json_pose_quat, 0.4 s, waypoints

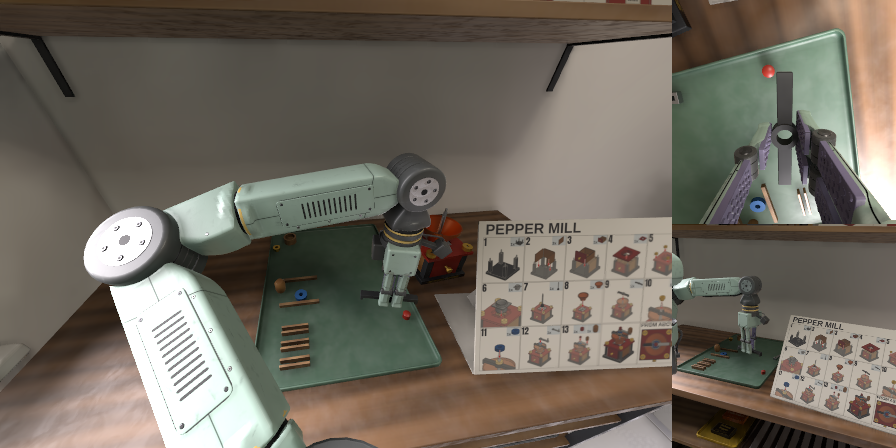R 554 -89 116, -1 0 -100, -100 5 1, 24. Base. Camera 244 5 496, 82 5 -57, 6 -100 0
{"arm": {"position": [0.554, -0.089, 0.116], "rotation": [0.002, 0.688, -0.726, -0.003], "gripper": 0.024}, "base": [0.000, 0.000, 0.000]}

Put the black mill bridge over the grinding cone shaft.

{"arm": {"position": [0.653, -0.167, 0.197], "rotation": [0.001, 0.749, -0.663, 0.000], "gripper": 0.018}}
